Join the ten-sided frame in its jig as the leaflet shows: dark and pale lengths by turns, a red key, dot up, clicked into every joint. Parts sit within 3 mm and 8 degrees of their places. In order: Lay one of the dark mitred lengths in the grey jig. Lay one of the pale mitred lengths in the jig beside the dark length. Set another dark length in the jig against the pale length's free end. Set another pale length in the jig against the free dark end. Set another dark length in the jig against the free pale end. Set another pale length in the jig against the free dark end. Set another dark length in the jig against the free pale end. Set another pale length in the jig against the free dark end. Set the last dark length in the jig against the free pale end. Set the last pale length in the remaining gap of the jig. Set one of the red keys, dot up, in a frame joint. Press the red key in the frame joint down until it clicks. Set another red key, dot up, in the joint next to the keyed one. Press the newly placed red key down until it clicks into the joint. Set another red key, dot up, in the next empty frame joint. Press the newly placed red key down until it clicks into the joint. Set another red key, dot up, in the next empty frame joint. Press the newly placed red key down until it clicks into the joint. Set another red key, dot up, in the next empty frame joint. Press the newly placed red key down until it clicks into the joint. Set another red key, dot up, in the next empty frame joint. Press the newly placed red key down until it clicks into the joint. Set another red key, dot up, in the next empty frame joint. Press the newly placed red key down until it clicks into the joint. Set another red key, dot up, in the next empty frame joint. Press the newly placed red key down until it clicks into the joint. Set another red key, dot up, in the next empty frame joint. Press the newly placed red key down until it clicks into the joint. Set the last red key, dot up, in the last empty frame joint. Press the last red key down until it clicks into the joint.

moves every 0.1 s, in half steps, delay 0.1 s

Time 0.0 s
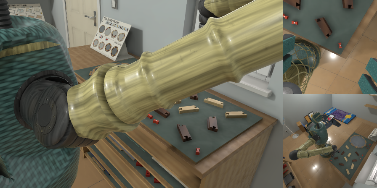C527 R559576444500600500576500435112e572497326

hold
B500500498
B500500494
B500500489
B500500483
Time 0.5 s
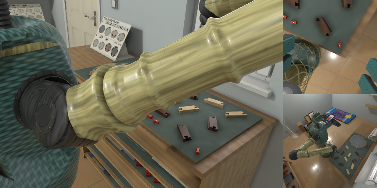C527 R560576441500600500575500433112e571497323

B500500477
B500500471
R499500498 B500500466
B500500461
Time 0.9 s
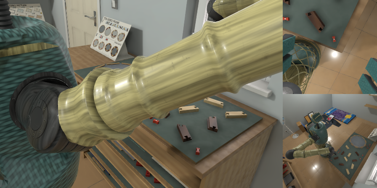C527 R564576431500600500570500428112e568497315

R499498498 B500500456
B500500451
B500500446
B500500442
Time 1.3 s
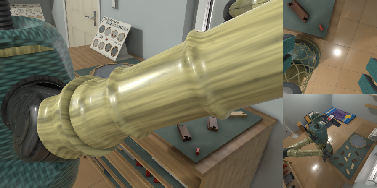C527 R571576406500600500557500418112e554498289

B500500438
B500500434
B500500430
R499500498 B500500427
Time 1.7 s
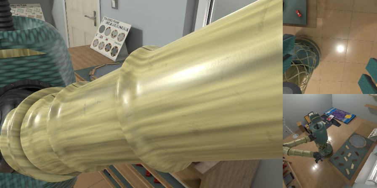C527 R573576374500600500540500408112e534498263

B500500424
B500500422
B500500420
B500500418
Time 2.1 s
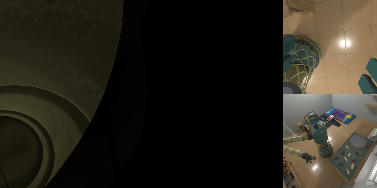C527 R568577337500600500517500402112e503498238

B500500416
B500500415
B500500414
R499498503 B500500414
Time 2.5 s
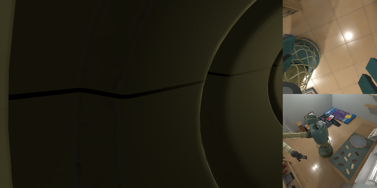C527 R552577299500600500492500400112e464498220

B500500415
B500500415
B500500416
B500500417
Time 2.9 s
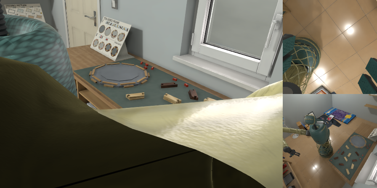C527 R530576270500600500469500405112e432498213

B500500419
B500500421
B500500423
B500500426
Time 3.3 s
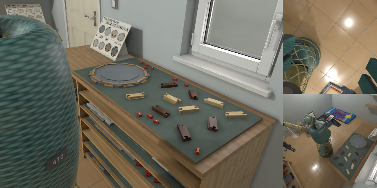C527 R497576243500600500445500417112e381498216

B500500429
B500500432
B500500436
B500500440
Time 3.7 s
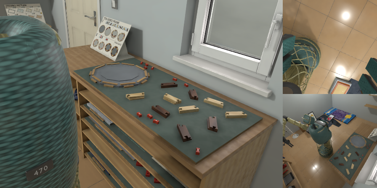C527 R470576230500600500430500428112e356498223

R503500501 B500500445
B500500449
B500500454
R503498501 B500500459
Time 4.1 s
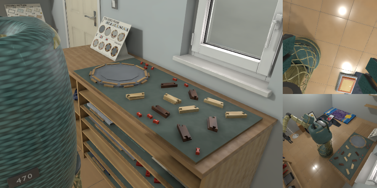C527 R443577223500600500419500442112e325498238

B500500464
B500500469
R503500501 B500500475
B500500480
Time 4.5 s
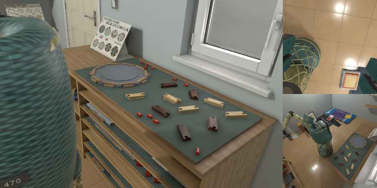C527 R428576221500600500413500450112e312498248

R503500501 B500500486
R503500501 B500500492
B499500497
B494500500
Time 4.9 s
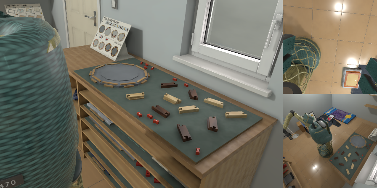C527 R423577221500600500412500453112e309497251

B486500501
R500496504 B478500501
B469500500
B461500500
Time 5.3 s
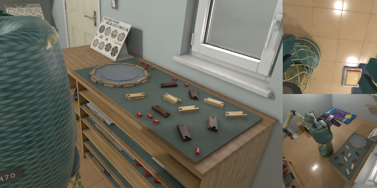C527 R419577228500600500412500453112e305497259

B454500500
B448500501
B442500501
B438500500
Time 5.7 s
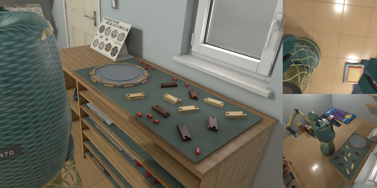C527 R409577248500600500412500452112e295497278

B434500500
B431500500
B430500501
B430500500
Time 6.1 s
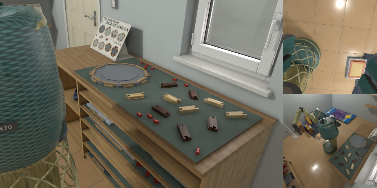C527 R395576274500600500412500452112e281497304

B430500500
B432500500
B436500501
B440500501
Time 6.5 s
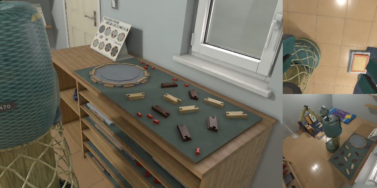C527 R381576301500600500412500452112e267497330

B445500500
B451500500
B458500500
B465500500
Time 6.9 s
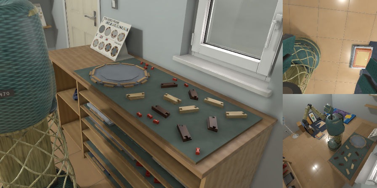C527 R371576320500600500412500452112e257497349

B473500500
B482500500
B491500500
B498500502
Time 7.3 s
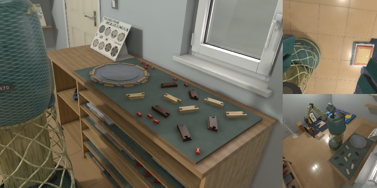C527 R367576327500600500412500452112e253497356

B501500506
B501500513
B500500520
R503500503 B500500526
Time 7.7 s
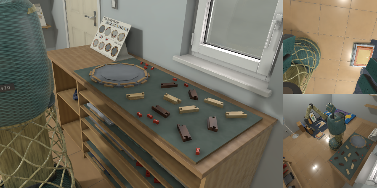C527 R373576327500600500414500449112e257497353

B500500532
B500500539
R503498501 B500500545
R503498501 B500500550
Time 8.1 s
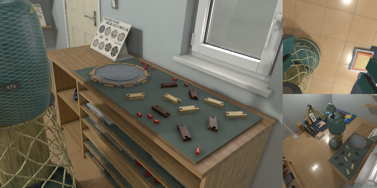C527 R391576330500600500420500440112e273497342

B500500555
R503500501 B500500560
B500500564
B500500568
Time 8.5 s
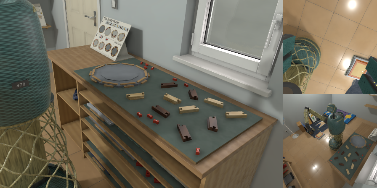C527 R418576339500600500432500426112e301497330

B500500572
B500500575
B500500578
B500500581
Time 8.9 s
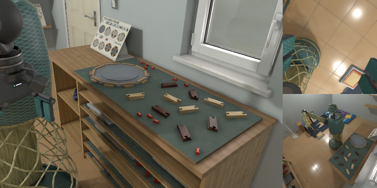C527 R446576353500600500448500415112e327497322

B500500583
B500500583
B500500584
B500500585
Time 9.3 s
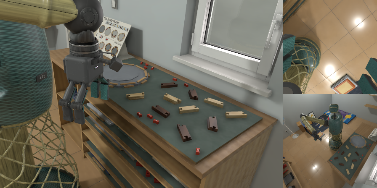C527 R479576384500600500474500403112e379497321

R501500504 B500500585
B500500584
B500500582
R498498501 B500500580
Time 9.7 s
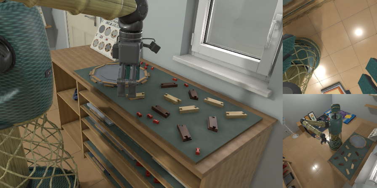C527 R501577418500600500499500400112e420497332

B500500578
B500500576
B500500573
B500500569
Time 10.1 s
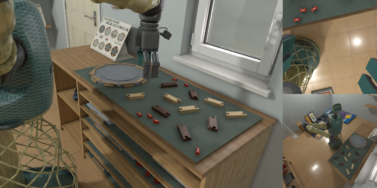C527 R513576453500600500522500403112e454497350

B500500565
B500500560
B500500555
R499500498 B500500550
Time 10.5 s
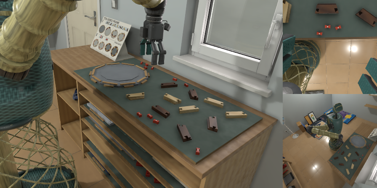C527 R516576479500600500538500408112e472497366

B500500545
B500500539
B500500533
R497498499 B500500527
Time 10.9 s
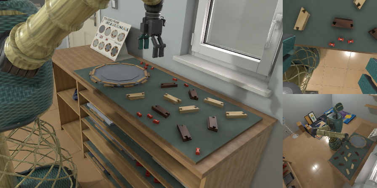C527 R515577501500600500551500414112e490497386

B500500520
B500500514
R499500498 B500500507
hold
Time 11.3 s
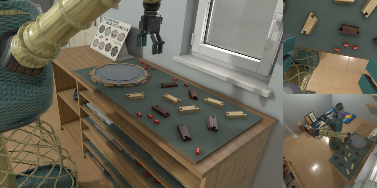C527 R514576508500600500555500416112e494497391

hold
R516500509500490500460
R537500520500482500460
R560500531500480500460
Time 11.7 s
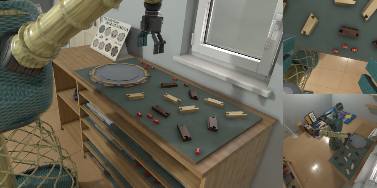C527 R518576510500600500560500420101e496497394

R575500536500478500460e529508543
R584500542500478500478e534512551
R589502546502478499500e533510556
R592500547501478497500e533508560
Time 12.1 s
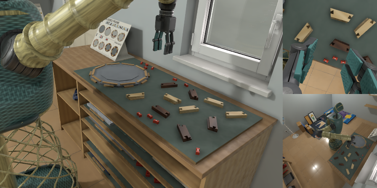C527 R536576518499600500573501431054e503499405

R591500545499478498500e534512562
R591504545499480498500e532514565
R592512547501480497500e531518567
R589524546501478497500e532524565
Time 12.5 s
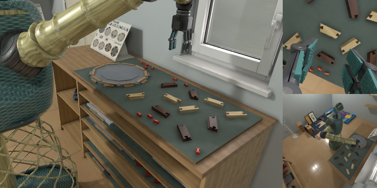C527 R554577527499600499582500442054e508501415

R584536544501478497500e534532564
R576554538501478497500e532536558
R567570533501478497500e532544552
R555580529501478497500e532548546
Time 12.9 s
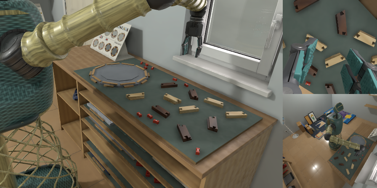C527 R573589537499600500591501459054e517510432

R545588524501478497500e529550538
R535594519501478497500e527550533
R526600514499478498500e525552527
R519602510499480498500e521550522
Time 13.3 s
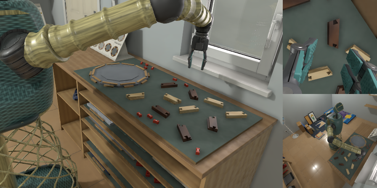C527 R581609541499600500597500474054e523521440

R515602507501480497500e519550517
R508596504502478499500e517548513
R503586501500478500500e515544512
R501568502499482498500e511536507
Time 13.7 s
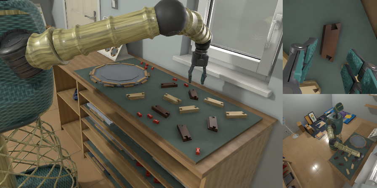C527 R584629542499600500600501490054e527532444

R501546502501484497500e508524504
R500522500
R497506499500498500500
hold
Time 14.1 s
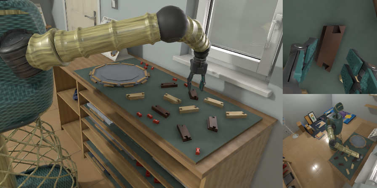C527 R584636542500600500600500497054e528535445

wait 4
R498498501
hold
hold
hold
R500518504
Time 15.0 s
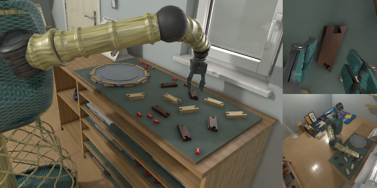C527 R584636542500600500600500497054e528535445

R498538507
R498542507
R500530500
R499516498
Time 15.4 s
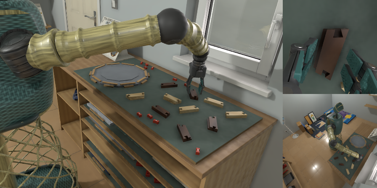C527 R584643543500600500600500497054e529538447

R498504501
hold
R499498503500500500460
R498498501500500500460
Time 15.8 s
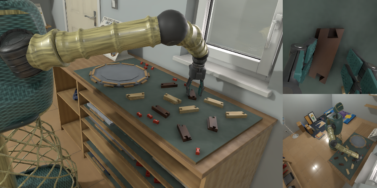C527 R584644543500600500600500497054e529538447

R498500501500500500460
R500500500500500500460
hold
hold
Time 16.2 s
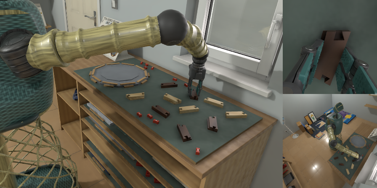C527 R584644543500600500600500497033e529538447

hold
hold
R499488498e499500492
R498474501500498500500e498496490
R491456510500492500500
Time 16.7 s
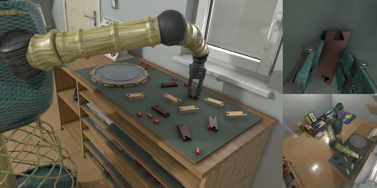C527 R584642543500600500600500498033e529538446

R479444525500488500500
R456450548500484500500
R438466568500484500500e494478536
R428484576498484501500e495488544
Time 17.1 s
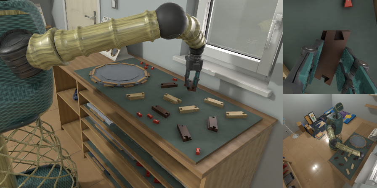C527 R577633550500600500600500507033e528533448

R426494578500484500500e495490551
R426500578500484500500e495494555
R426498578500484500500e493494556
R425500581500484500500e490494561
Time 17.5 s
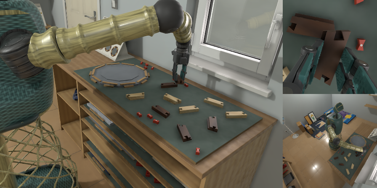C527 R559631569500600499598500520033e526530462

R425500581500484500500e489496564
R425500581501484502500e487498564
R425498581503484501500e486498565
R426500578502484499500e484500568
